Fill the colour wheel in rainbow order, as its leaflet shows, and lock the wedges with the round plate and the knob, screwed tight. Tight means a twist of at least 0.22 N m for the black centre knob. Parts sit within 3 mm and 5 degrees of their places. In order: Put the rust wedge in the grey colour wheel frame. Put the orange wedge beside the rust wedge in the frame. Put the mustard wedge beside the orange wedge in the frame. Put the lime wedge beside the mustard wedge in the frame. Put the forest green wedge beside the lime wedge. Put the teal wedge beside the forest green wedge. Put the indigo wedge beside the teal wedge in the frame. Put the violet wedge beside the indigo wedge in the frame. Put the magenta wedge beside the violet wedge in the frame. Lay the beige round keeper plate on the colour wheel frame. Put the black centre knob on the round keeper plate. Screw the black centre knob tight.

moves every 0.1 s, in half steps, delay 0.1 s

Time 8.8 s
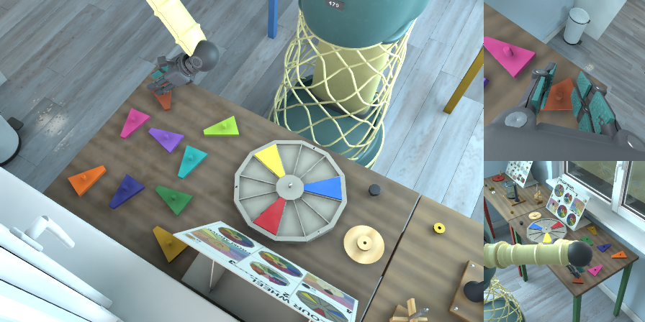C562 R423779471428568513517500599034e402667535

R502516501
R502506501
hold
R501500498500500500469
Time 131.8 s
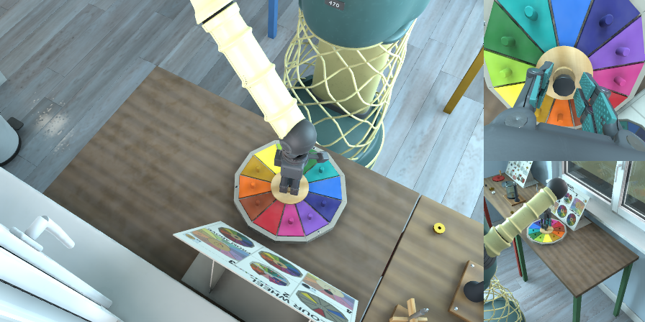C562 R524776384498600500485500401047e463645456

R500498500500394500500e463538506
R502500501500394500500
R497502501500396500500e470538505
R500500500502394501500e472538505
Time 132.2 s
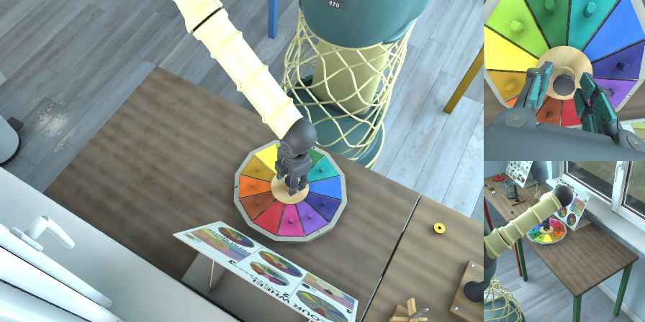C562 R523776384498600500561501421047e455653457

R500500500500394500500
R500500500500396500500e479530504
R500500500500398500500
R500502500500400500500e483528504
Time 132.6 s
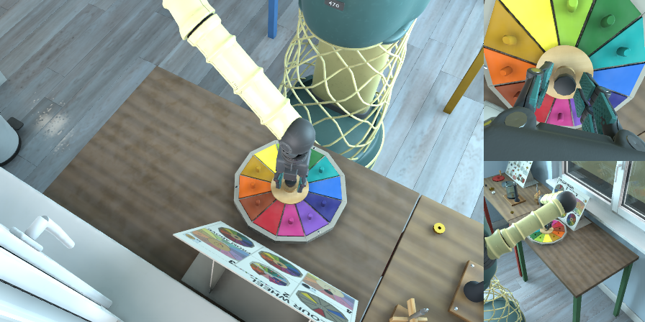C562 R523776384498600500599502488047e450661458

R500500500500400500500e483528504
R499500502500398500500e486526503
R500498500500398500500e488520503
R502502501500398500500e488526502
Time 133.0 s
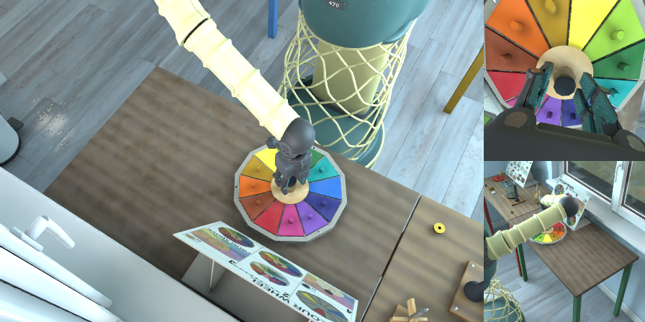C562 R523776384498600500580501561047e446666459

R500500500500400500500
R498500499500400500500e490520502
R500500500500400500500e490522502
R502500501500398500500e490518504
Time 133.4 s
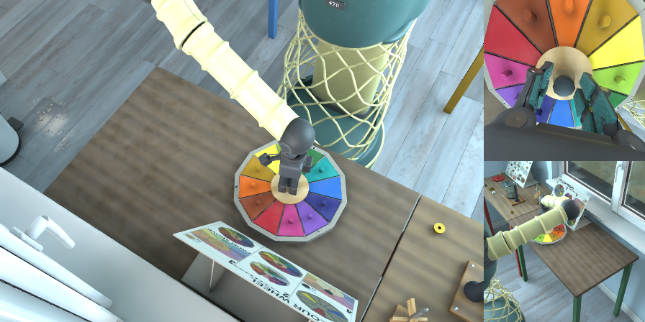C562 R523776384498600501515500599047e444671460

R500500500500398500500e493518501
R500500500500400500500e493518501
R500500500500398500500e492516503
R500500500500398500500e495512502
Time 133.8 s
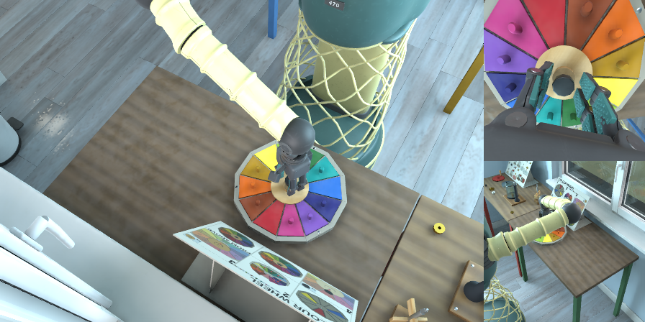C562 R523776384498600501442498581047e442675460

R500500500500400500500e495512502
R500500500500400500500e492516503
R500500500500400500500
R500500500500414500500e495512502
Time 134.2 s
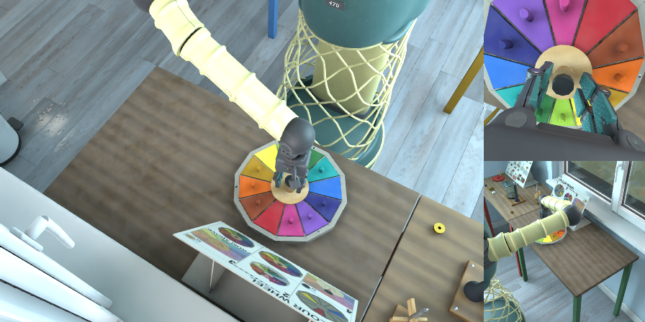C562 R523776384498600501402498518047e441678460

R502500501500454500500
R502500501500486500500
hold
R500500500500500500460
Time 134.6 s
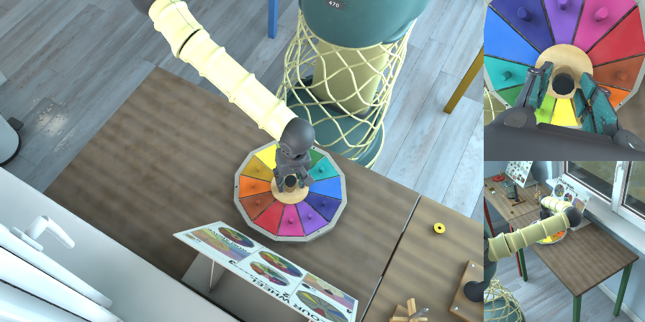C562 R523776384498600501402498478047e440680461

R500500500500500500460
R500500500500502500460
R498500499500502500466
hold
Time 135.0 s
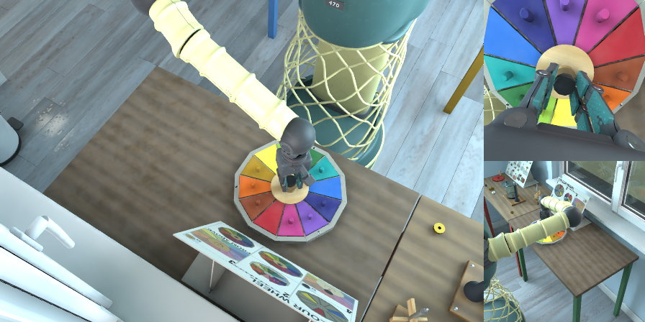C562 R524776384498600501402499478031e441680461

hold
R496500498500516500500
R498500499500556500500e503494499
R496500498500588500500e502490501
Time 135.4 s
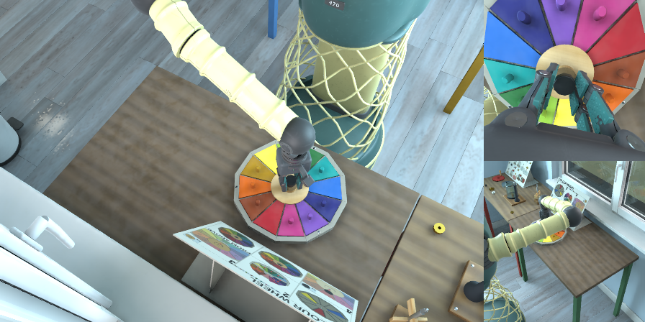C562 R524776384498600501400498497030e441679460

R496500498500600500500e504484500
R496500498500602500500e505488498
R496500498500604500500e505488498
R496500500499604502500e504484500
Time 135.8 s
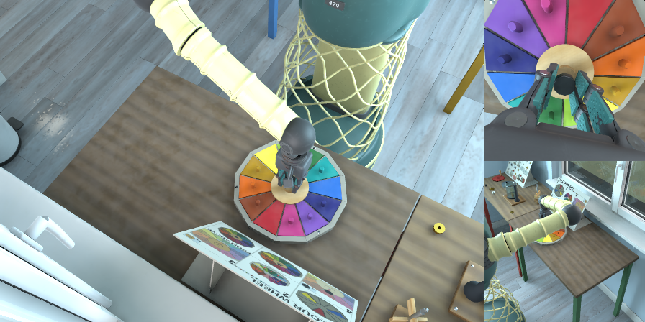C562 R524776384499600501419499558030e442677460

R496500500499604502500
R496500500500604500500e507482499
R496500500500602500500e504486500
R496500500502602501500e507482499
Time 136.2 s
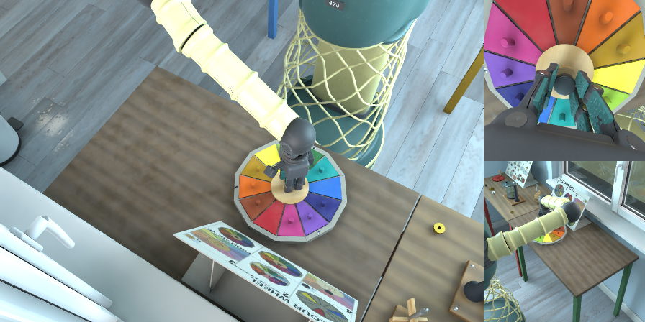C562 R524776384499600500483499599030e443673460

R496500500501604503500e510478498
R496500500501604503500
R495500502502604501500e510480498
R495500502502604501500
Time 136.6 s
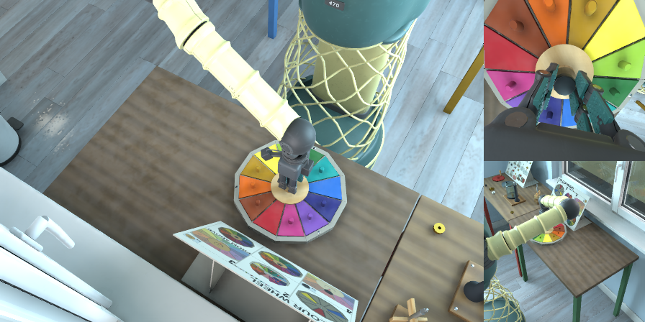C562 R524776384499600500557501582030e445669459

R497500503502602501500e512476498
R497500503502604501500e509480499
R497500503502604501500
R497500503502604501500e514476497
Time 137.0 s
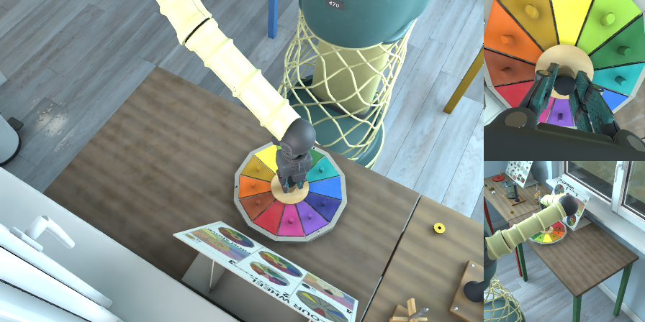C562 R523776384498600500598502520030e448665458

R498500504502604501500
R498500504500606500500e519470497
R499500502500608500500
R499500502500608500500e523468497
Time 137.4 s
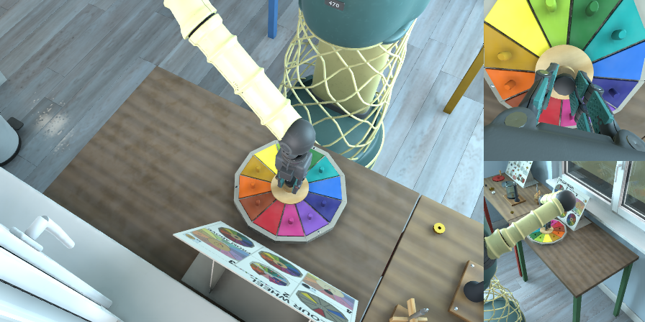C562 R523776384498600500583502445030e452658458

R501500503500608500500
R502500501500608500500e528466495
R502500501500606500500
R502500501500606500500e535466493
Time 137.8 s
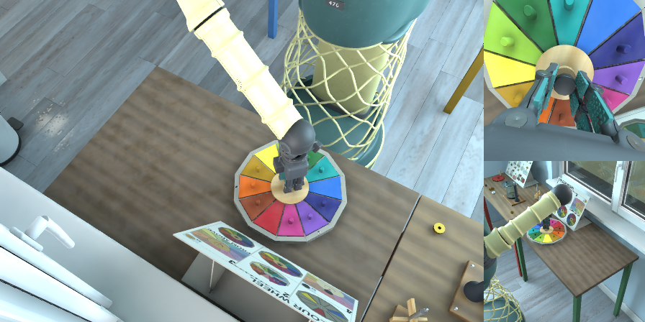C562 R523776384498600501517501401030e458651457

R503500499500586500500
R503500499500544500500
hold
hold
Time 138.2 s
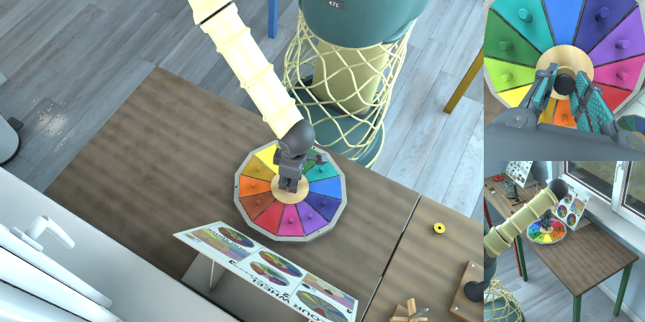C562 R523777384498600501468500405030e464645456

R503500499500498500517
hold
hold
R500498500500500500500
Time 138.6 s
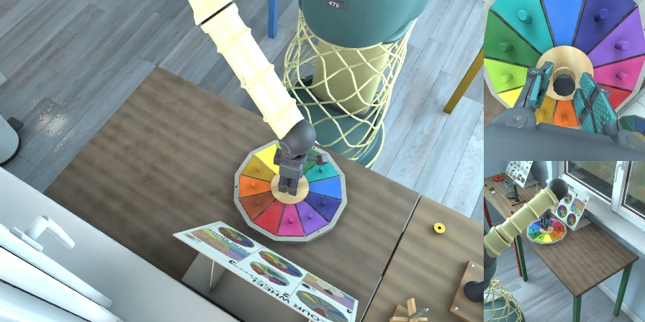C562 R523777384498600501468500405048e464645456

R499498502500496500500
R499500502500460500500e481518503
R500500500500418500500e465534505
R498500499500398500500e463538506
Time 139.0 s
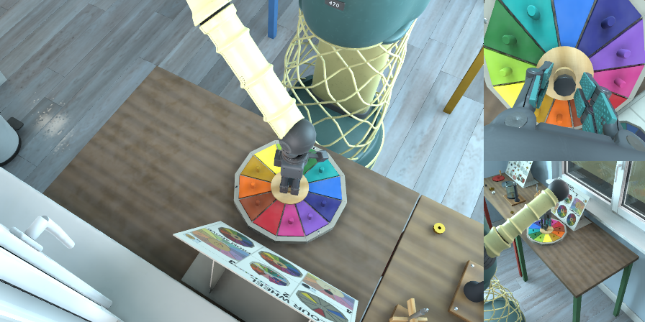C562 R523776384498600501489500401048e462646456

R498500499500396500500e465538505
R500500500500396500500e470538505
R500500500500396500500e472536505
R500502500500396500500
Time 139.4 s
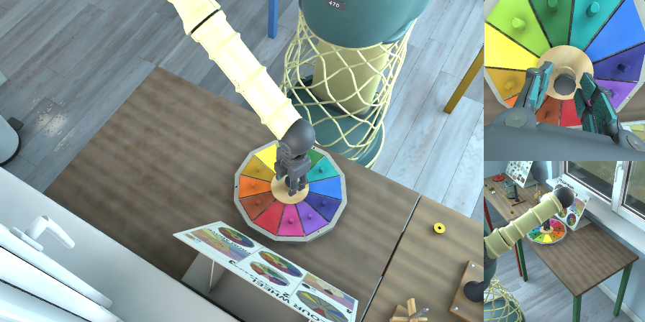C562 R523776384498600501570502429048e453656457

R500500500500394500500e479530504
R502500501500394500500e479532504
R499500502500394500500e481530503
R498500499500396500500e483526504
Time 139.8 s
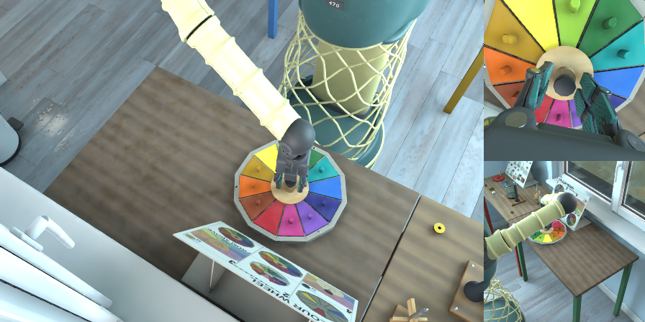C562 R523777384498600501600502491048e450661458

R500500500500396500500e483528504
R502500501500396500500
R500500500500398500500e488522503
R500502500500400500500e488526502
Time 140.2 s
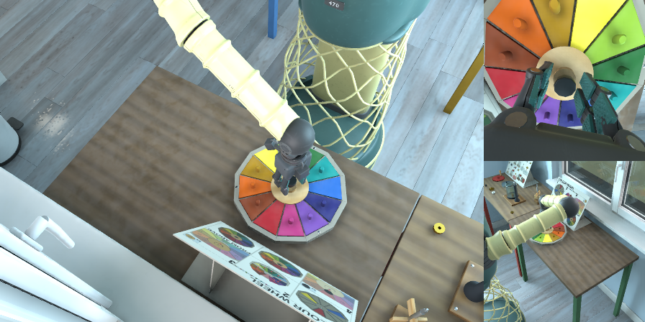C562 R523776384498600501576501565048e447667459

R500500500500402500500e488522503
R500500500500400500500
R502500501500400500500e493518501
R500500500500400500500e490524502
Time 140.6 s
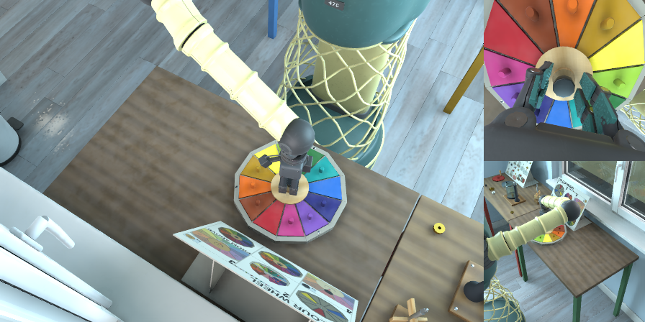C562 R523777384498600501510499599048e444671459

R500500500500400500500
R500500500500400500500e492516503
R502500501500400500500
R499502502500400500500e492516503
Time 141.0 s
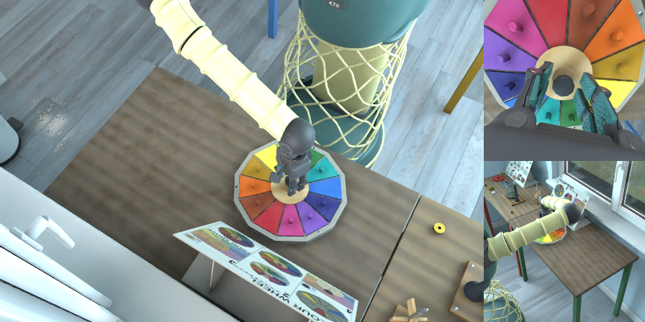C562 R523777384498600501439498579048e442675460

R498498499500400500500e492516503
R500500500501400498500
R502500501501400498500e495512502
R502500501500400500500e492518503
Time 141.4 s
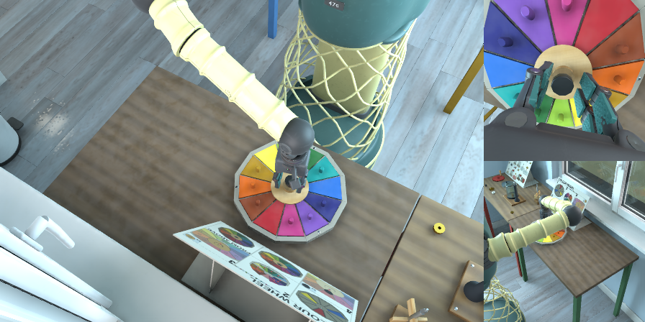C562 R523777384498600501401498515048e441678460

R500500500500400500500
R500500500500410500500e497508501
R500500500500446500500
R500500500500482500500
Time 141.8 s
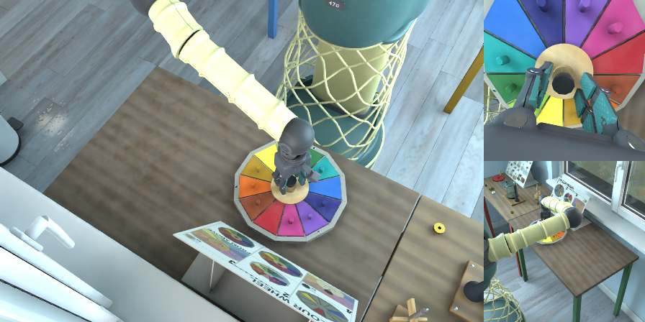C562 R523777384498600501414499449048e440681461

hold
R502500501500500500460
R502500501500500500460
R500500500500500500460
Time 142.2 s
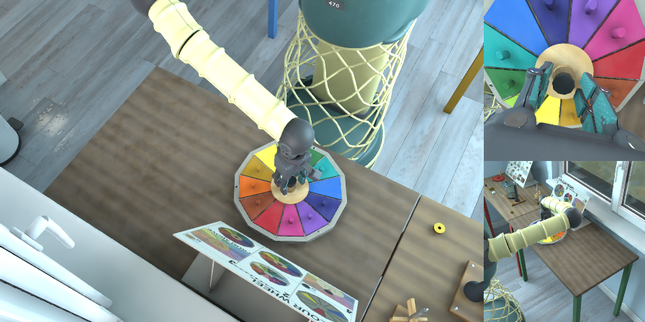C562 R523777384498600501416499446033e440681461

R498500499500502500467
R498500499500510500500
R498500499499546502500e500498500
R499500497499584502500
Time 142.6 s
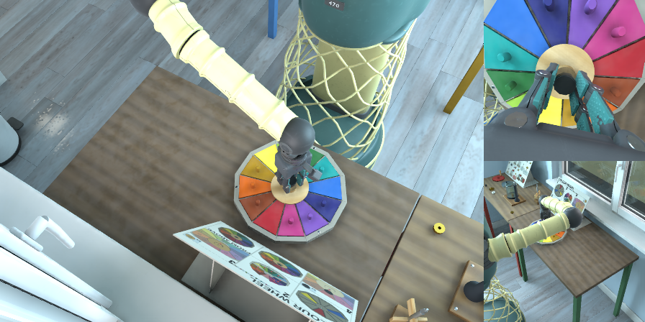C562 R523777384498600501412499453031e440681461

R497500497500600500500e502486501
R497500497500604500500e502488501
R496500498499604502500e502488501
R494500498499604502500
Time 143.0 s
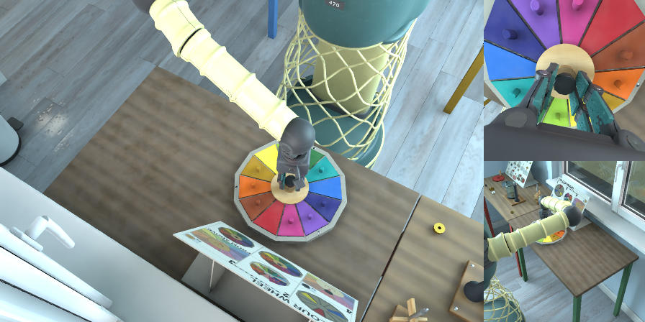C562 R524777384499600501406498533031e441678460

R494500498499604502500e505488498
R494500498499604502500
R494500498499602502500e508484497
R492500499501602503500
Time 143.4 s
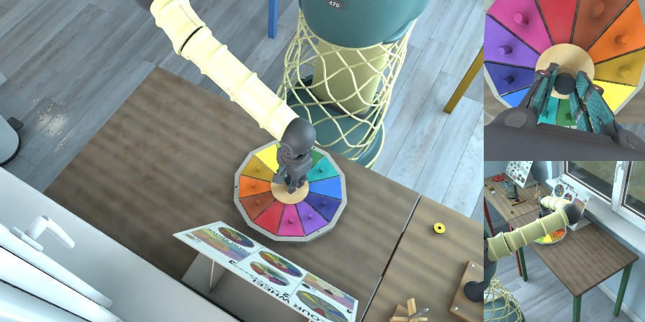C562 R524777384499600500447499585031e442676460

R492500499502602501500e507482499
R491500501501604503500e507482499
R493500501501604503500e507482499
R493500501501602503500
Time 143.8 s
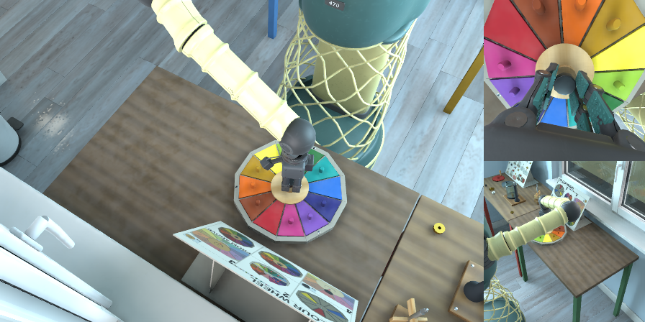C562 R524777384499600500521500598031e444673459

R493500501501604503500e510478498
R492500503502604501500
R494500504502604501500e512476498
R494500504502602501500e512478498
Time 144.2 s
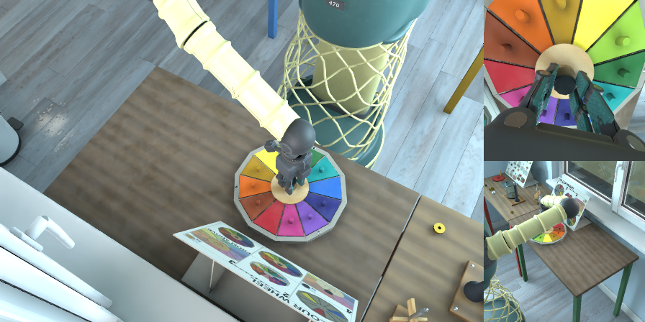C562 R524777383499600500583501555031e446668459

R496500505502602501500e512478498
R496500505502604501500
R498500506502604501500e517472496
R498500506502602501500
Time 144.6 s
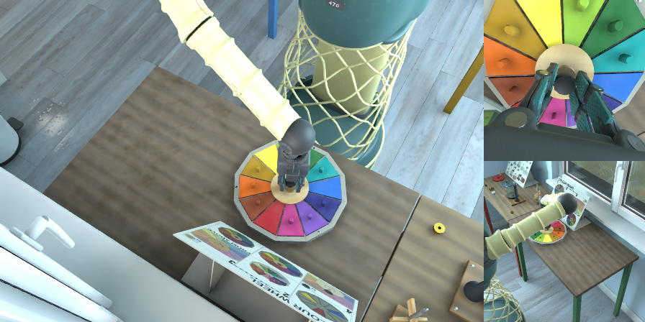C562 R523777383498600500596502473031e450661458

R500500504502604501500e519474495
R500500504502604501500
R501500503501606498500e526468496
R503500503500610500500e526468496
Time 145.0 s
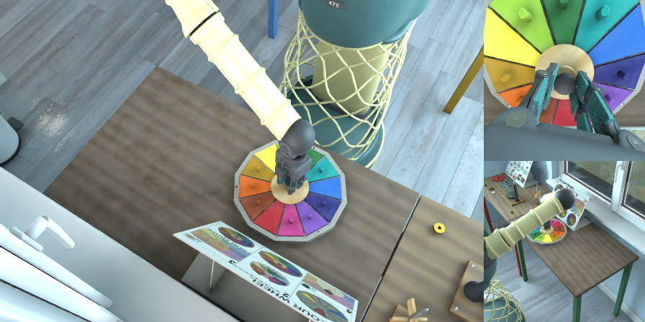C562 R523777384498600500558501418031e453656457

R504500502502602501500
R500500500502564501500
R500500500500526500500
hold
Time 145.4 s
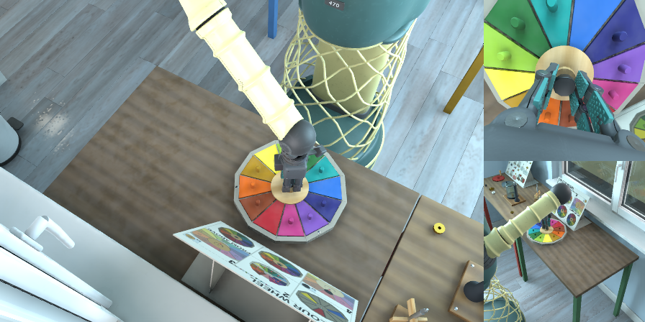C562 R523777384498600501505501400030e459650456

hold
R497500501500506500526
hold
hold
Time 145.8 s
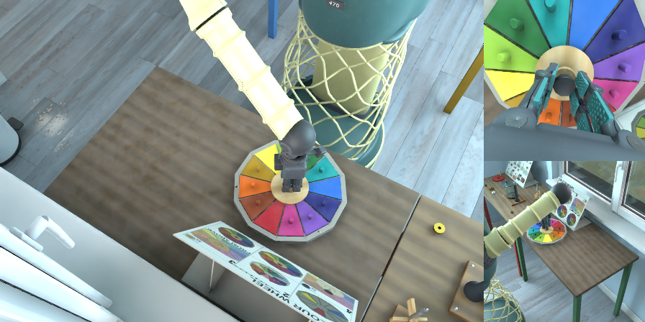C562 R523777384498600501503501400037e459650456

hold
R503496499
R503480499e495494507
R500460500498500499500e491482516
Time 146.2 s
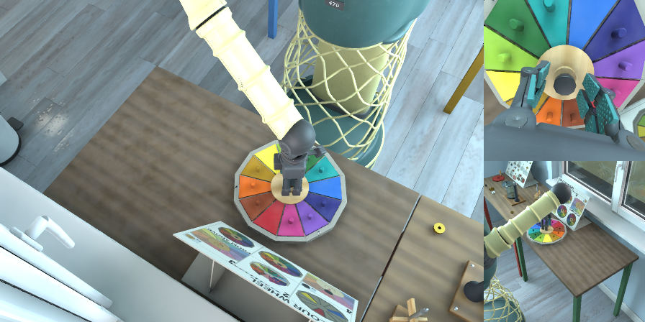C562 R523776384498600501502501400056e459649456

R499438508494500500500e490460528
R500426515489500500506e490442539
R501434524482500501500e491434546
R502454531476500501507e495434548
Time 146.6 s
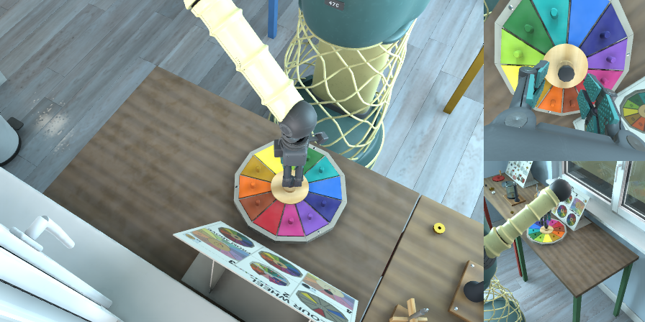C562 R523763386498600494502494400063e457641462

R502470536471500501500e502436546
R502476536471498501504
R502478536471498501500
R502480536474500500504
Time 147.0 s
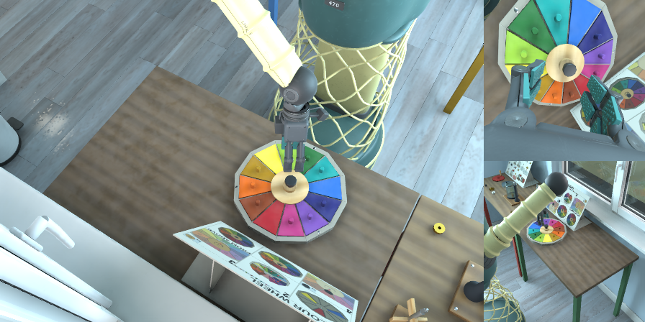C562 R523756394497596473503473404071e457627472

R504486528480500500500
R500492515487500501500
R500496511491500501500
R508500512494498500500e449540507
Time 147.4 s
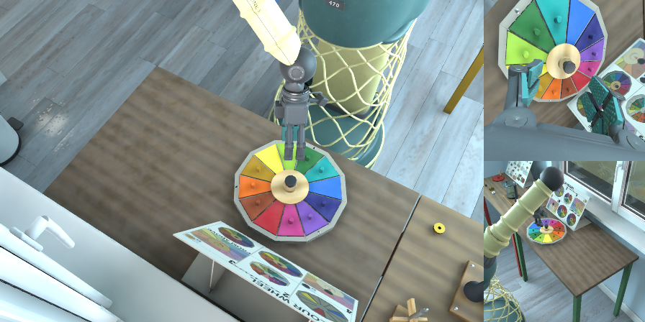C562 R523754399497591459503459409075e460618478

R513500514494498500500e391602506
R500496511492500499500e366642513
R485490509489502500504e372650524
R489488517484502502500e394640529
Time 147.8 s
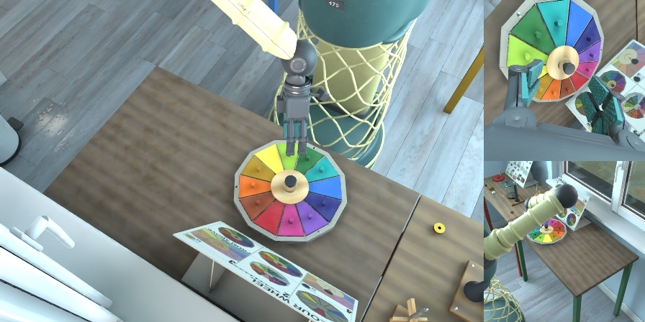C562 R524753401498589454504454411075e442636480

R497486523480502502500e412640528
R500486526478500501503e425646529
R497488527476500501500e437642530
R497490523478500500500e459614526
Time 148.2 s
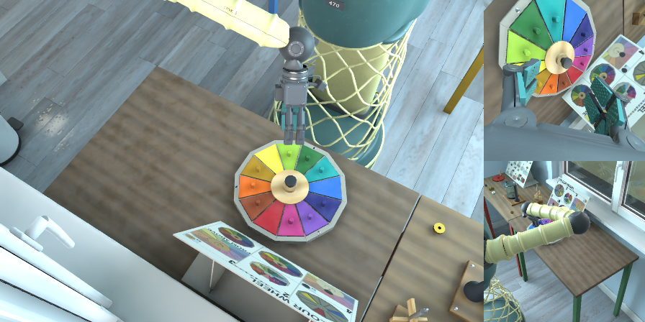C562 R524749406497581442504442419082e422666487

R502492516485500500500e475576518
R502496510491500501500e490544509
hold
R500500500497500501503
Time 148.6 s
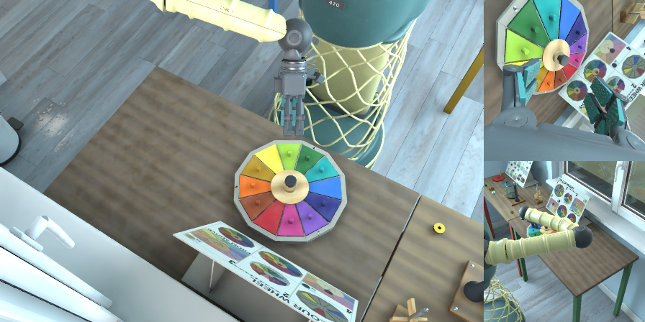C562 R524748409497575434504434425082e415683491

hold
hold
hold
hold
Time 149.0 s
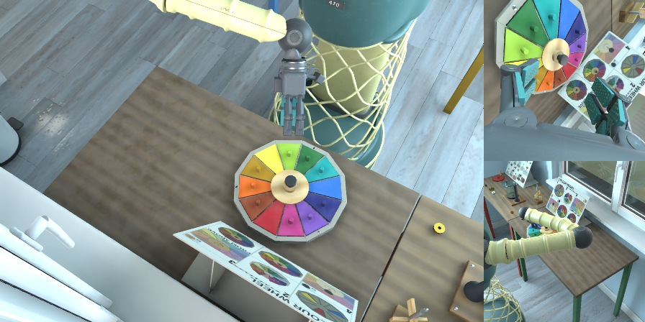C562 R524748409497574433504433425085e415684491

hold
hold
hold
hold
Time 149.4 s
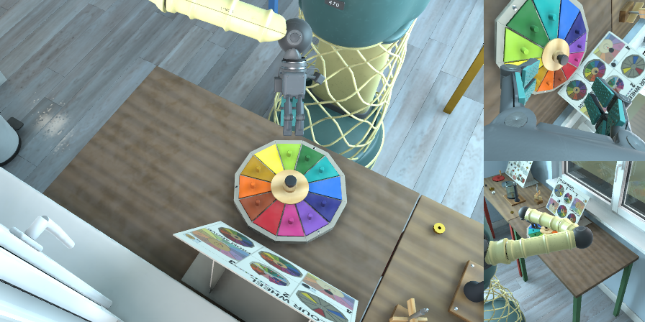C562 R524748409497574433504433425085e415684491

hold
hold
hold
hold
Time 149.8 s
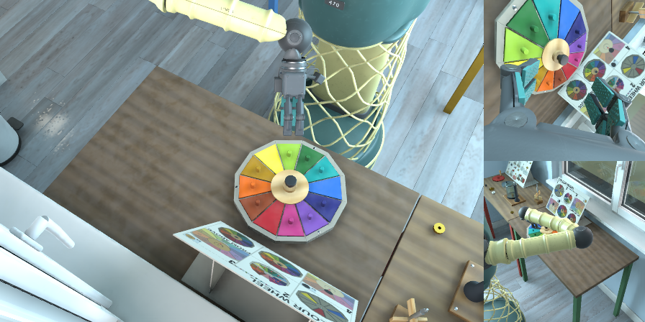C562 R524748409497574433504433425085e415684491

done
